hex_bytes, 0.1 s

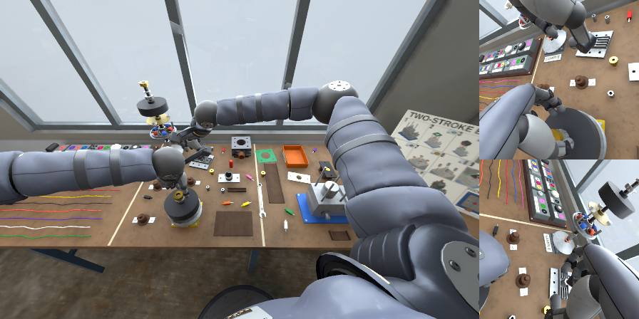R -179 415 442, 0 100 0, -81 0 59, 22, tips 17 21 107, 17 73 108, 6 43 74, -10 40 66, -21 39 60. L -198 470 321, 8 99 -11, 61 -14 -78, 42, tips 15 -20 124, 24 -76 126, 6 -77 125, -10 -41 66, -22 -39 59. Base. Head -24 45. Camera 1388, 0 71 71, 100 0 0

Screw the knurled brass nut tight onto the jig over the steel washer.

800800800800800800C508008008008008008008008008008008008008008008007A280C7EB8B98137B78AA800800800800800800800800800800800800800800800800800800800800
